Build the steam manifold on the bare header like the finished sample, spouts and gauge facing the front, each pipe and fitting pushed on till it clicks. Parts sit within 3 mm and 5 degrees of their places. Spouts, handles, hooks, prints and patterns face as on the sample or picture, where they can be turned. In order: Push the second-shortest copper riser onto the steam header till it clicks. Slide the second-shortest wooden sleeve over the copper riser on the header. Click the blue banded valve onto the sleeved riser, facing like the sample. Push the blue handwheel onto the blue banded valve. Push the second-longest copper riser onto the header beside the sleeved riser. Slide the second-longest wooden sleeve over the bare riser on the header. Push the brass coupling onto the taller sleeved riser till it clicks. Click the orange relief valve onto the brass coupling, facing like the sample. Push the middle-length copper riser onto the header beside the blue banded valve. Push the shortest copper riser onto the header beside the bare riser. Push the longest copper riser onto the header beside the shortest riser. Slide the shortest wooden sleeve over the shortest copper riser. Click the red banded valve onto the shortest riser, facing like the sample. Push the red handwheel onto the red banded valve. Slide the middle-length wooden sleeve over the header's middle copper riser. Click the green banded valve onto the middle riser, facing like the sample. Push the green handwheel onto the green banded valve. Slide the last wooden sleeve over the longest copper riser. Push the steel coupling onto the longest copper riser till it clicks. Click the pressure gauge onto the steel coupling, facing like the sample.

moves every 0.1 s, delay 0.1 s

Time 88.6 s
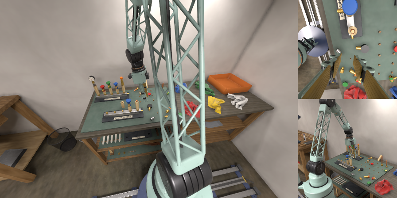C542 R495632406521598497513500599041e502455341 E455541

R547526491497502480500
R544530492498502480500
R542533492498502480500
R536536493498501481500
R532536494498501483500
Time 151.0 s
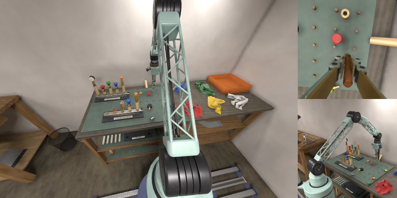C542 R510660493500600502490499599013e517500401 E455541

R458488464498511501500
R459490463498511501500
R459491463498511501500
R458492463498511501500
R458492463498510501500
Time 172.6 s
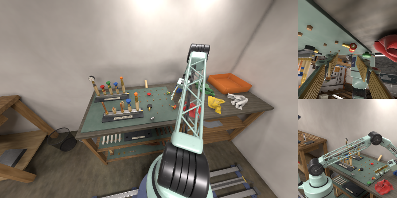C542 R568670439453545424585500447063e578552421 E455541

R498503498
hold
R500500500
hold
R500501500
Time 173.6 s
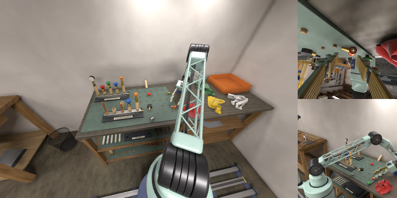C542 R566675436454546424585500448063e577552421 E455541

R494514490
R495510494
R497506496
R499503498
hold
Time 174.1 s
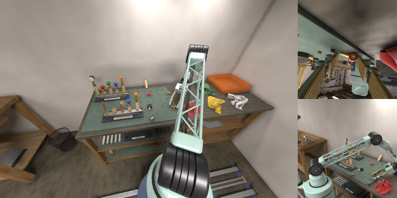C542 R563681432454546424585500448063e577553422 E455541

hold
R500500500500500500460
R500500500500500500460
R500500500500500500460
hold
R500500500500500500460
R500500500500500500490
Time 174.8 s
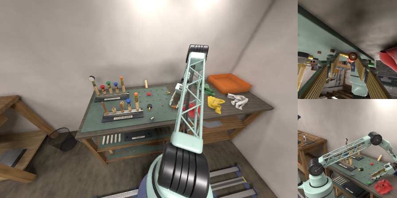C542 R563681432454546424585500448053e577553422 E455541

R500500500500500500490
R500500500500500500490
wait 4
R500496500
R500490501
R498480503
R493472505501499500500
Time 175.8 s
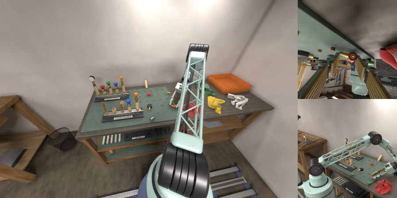C542 R563678432454546425585500448053e577552421 E455541

R485466510502496502500
R476464514504494504500
R469466517506491506500
R465469517508489508500
R465474516509488509500
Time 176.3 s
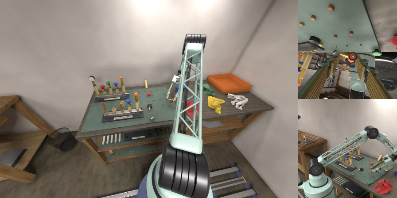C542 R552661439459551424590510458053e567539420 E455541

R467478514510488509500
R469481511510488510500
R469483510511487510500
R467484509511487509500
R467484508511487509500
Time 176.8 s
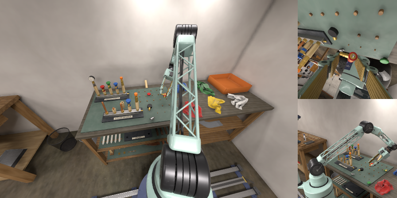C542 R535650445468559426594531484053e549527418 E455541

R466485507511487509500
R466486506511488510500
R465487504511488509500
R465488503511488509500
R464488502512487510500
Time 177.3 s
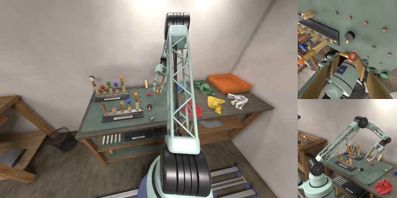C542 R517643448475569431588546515053e534515413 E455541

R464489500512487510500
R464489499512487509500
R464491498511488509500
R464491497511487510500
R464492495511487510500
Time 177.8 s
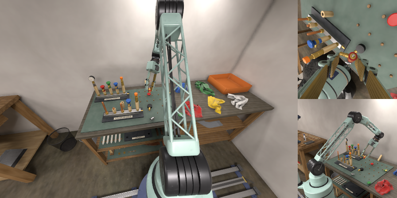C542 R497638448479578441572553545053e521502404 E455541

R464492493511488509500
R464493492512488509500
R464494490512487510500
R465495489511487510500
R465495488511487510500
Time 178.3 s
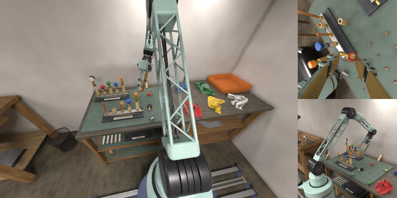C542 R478635443479586453548551571053e510490393 E455541

R466496487511487510500
R466496485511488510500
R467498484511488510500
R468498482511487510500
R468499481511487510500
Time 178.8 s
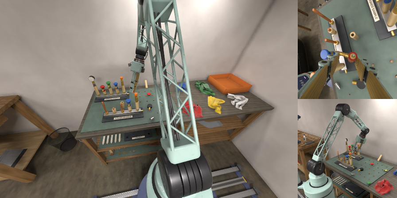C542 R460634436474590465521541589053e503480381 E455541

R469499479511487509500
R470500478511487510500
R471501477511487510500
R471502476511487510500
R472503473510487509500
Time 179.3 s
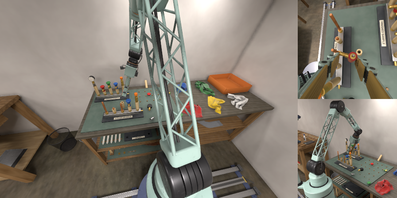C542 R444634424466591477492522597053e497471368 E455541

R472504471510488509500
R473506469508489508500
R475508469507491507500
R479510470505493506500
R482512472503495504500
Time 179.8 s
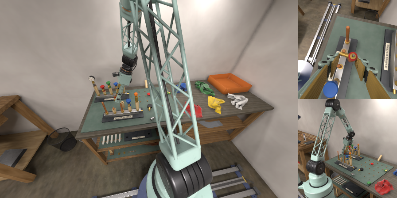C542 R430637409458590484471503596053e492466359 E455541

R487513478501497503500
R491514483
R496512490
R498509495
hold
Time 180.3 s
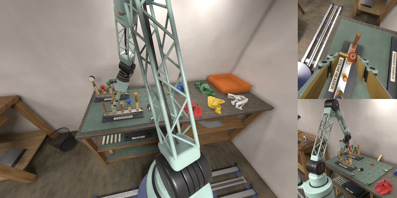C542 R425644400456588485467500595053e487467358 E455541

R500501500
hold
hold
R500504500501500500500
R500509500
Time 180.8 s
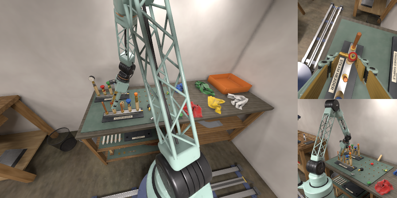C542 R424645399456588485467500594053e487468359 E455541

R500512500
R500511500501499500500
R500509500
R500508500
R500508500
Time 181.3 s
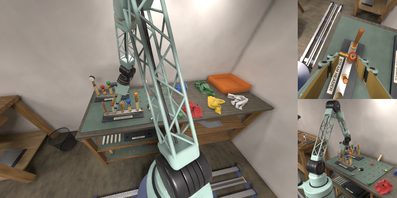C542 R424650399456589485466499594053e485471362 E455541

R500509500
R500511500499500499500
R499512500499500498500
R499513500499500497500
R499513500
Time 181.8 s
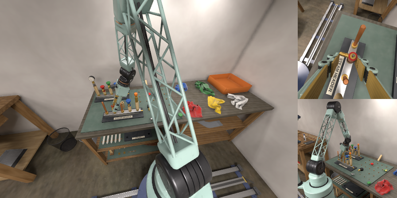C542 R424654399456589485466499594053e483473365 E455541

R499513499499501497500
hold
hold
R500506500499500499500
R500500500500500500500
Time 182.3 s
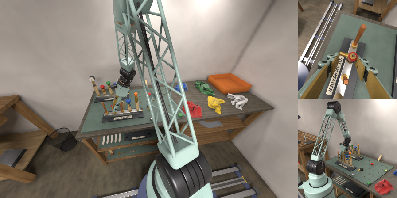C542 R424654400456589486466499594053e483473366 E455541

R500498500500500500500
hold
hold
R500498500500500501510
hold
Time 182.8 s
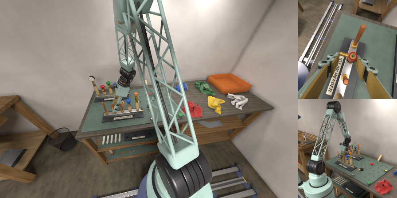C542 R424654399456589486466499594053e484473365 E455541

hold
hold
R500499500
R501496500
R503490501
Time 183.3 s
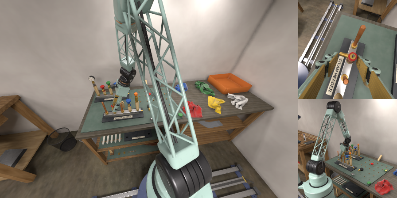C542 R424653399456588485466498594063e484473365 E455541

R506482502
R508474503
R510471506
R511473511500500499500
R513480522500501498500
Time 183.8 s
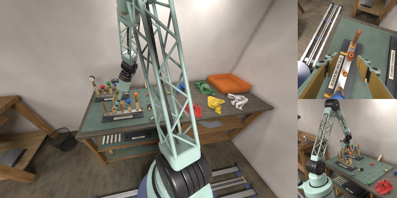C542 R428642401455588486467498594063e489467358 E455541

R515486533500503497497
R518494544500505494500
R521500549501506492500
R523505551502508491500
R525508551503509490495
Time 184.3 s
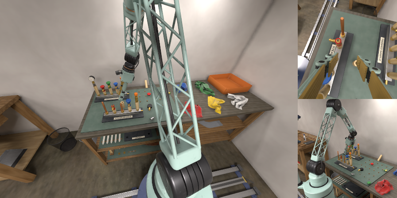C542 R438637421463592488473501596063e495467360 E455541

R526510549503509490500
R528513548503509489500
R530514547503509489500
R531515545503509490500
R533516544503509490500
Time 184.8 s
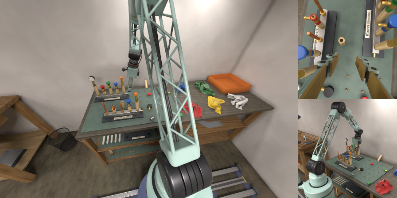C542 R453642447477597494489504599058e496474372 E455541

R535518542503508489500
R535519540503508489500
R537520538503508489500
R540521535503507490500
R541522531503506492500
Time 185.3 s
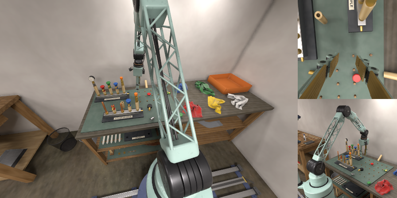C542 R472651468493600497504503600058e498485385 E455541

R542523527503504494500
R540523522
R536523516502501498500
R531522511
R524521505
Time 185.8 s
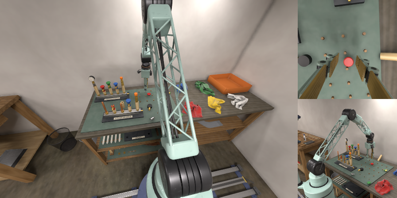C542 R492663480499600499509501600058e505495396 E455541

R516519501
R509515500
R504509500
R501504500
hold
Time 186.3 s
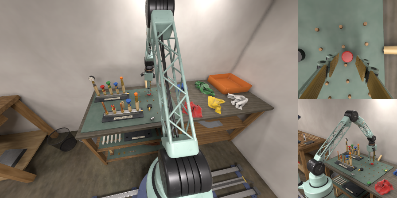C542 R498670481499600500509500600058e510500401 E455541

hold
hold
R500503500
R500507500
R500512500
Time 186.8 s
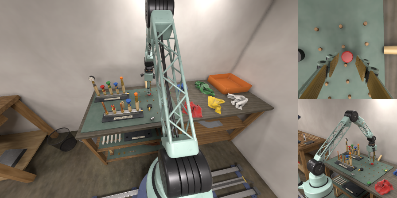C542 R498671481500600500509500600058e509500401 E455541

R500515500
R500516500
R500514500
R500509499
R500506500
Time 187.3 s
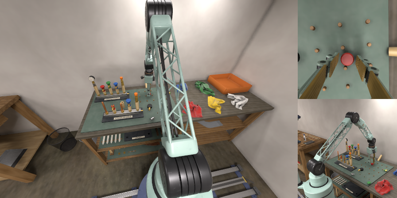C542 R498678481500600500509500600058e509504404 E455541

R500503500
hold
hold
R500500500500500500460
R500500500500500500460
R500500500500500500460
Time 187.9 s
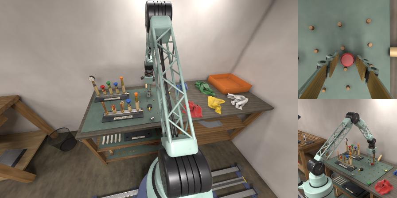C542 R498680481500600500509500600058e509505405 E455541

R500500500500500500460
R500500500500500500490
R500500500500500500490
R500500500500500500490
hold
hold
